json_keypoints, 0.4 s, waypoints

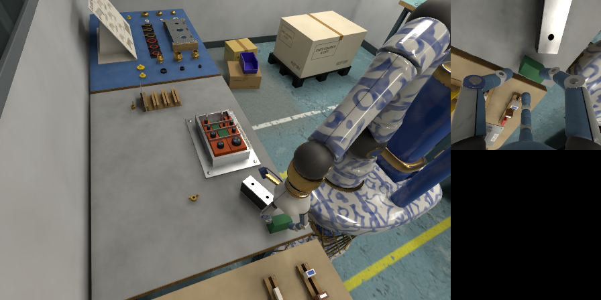R 365 104 98, 1 0 -100, -100 6 -1, 52, tips 0 -34 146, 29 17 147, -29 17 147. Base. Camera 639 308 705, -26 -59 -77, -94 32 7
{"arm": {"points": [363.9, 104.1, 217.8, 400.5, 102.4, 98.1, 328.7, 106.4, 97.7], "thumb": [0.0, -33.8, 146.3], "index": [29.4, 17.0, 146.6], "middle": [-29.4, 17.3, 147.0]}, "base": [0.0, 0.0, 0.000]}

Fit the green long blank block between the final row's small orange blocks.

{"arm": {"points": [362.0, 98.5, 192.6, 398.8, 97.9, 72.9, 326.7, 101.0, 72.4], "thumb": [0.0, -33.9, 146.3], "index": [29.3, 16.8, 146.5], "middle": [-30.1, 17.3, 146.9]}, "base": [0.0, -0.1, 0.000]}
